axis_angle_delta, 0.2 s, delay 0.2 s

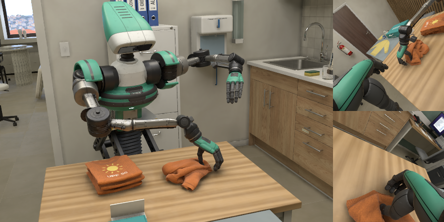R 528 119 18, -1 0 -100, 65 76 -1, 35, tips 15 20 124, 21 70 125, 4 70 125, -12 71 122, -27 74 109. L 388 350 227, 17 -18 -97, -69 68 -25, 96, tips 15 12 123, 21 -106 124, 4 -106 125, -13 -107 122, -28 -104 102. Base. Camera 1564 -676 641, -83 48 -28, 51 86 -4

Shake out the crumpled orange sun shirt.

right position: 0.0 0.0 -0.3; rotation: 0.72 -0.67 -0.16 0.2; gripper: 2.3; thumb: 0.0 0.6 0.0; index: 0.0 -0.8 0.0; middle: 0.0 -0.8 0.0; ring: 0.0 -0.8 0.0; little: 0.0 -0.7 0.0
left position: 0.1 0.0 0.0
base: 0.0 0.0 0.0
